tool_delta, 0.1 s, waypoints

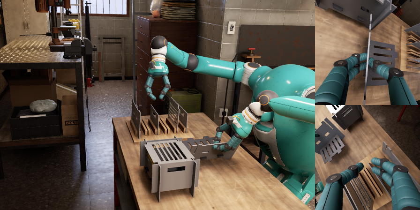R 12 382 1239, -1 87 -49, -94 16 30, 17, tips 0 -17 145, 12 17 146, -12 17 146. L 231 480 984, -59 79 18, -32 -43 84, 0, tips 0 8 144, 12 -6 146, -12 -6 146. Base. Camera 571, 1 32 95, 100 -3 0

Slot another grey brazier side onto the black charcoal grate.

R494528494497496482501t500501500i500500500m500500500 L500502499501500500500t500472482i500523487m500525485 B500500500
